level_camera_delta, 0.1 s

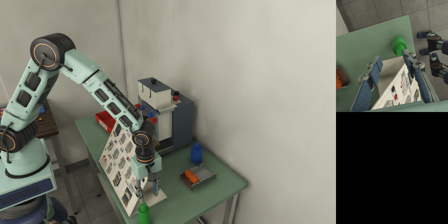R -75 678 589, 1 100 0, -85 1 -53, 50. Base. Camera 841, 0 48 88, 100 0 0

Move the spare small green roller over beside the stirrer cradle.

R482506492500499500500 B500500500
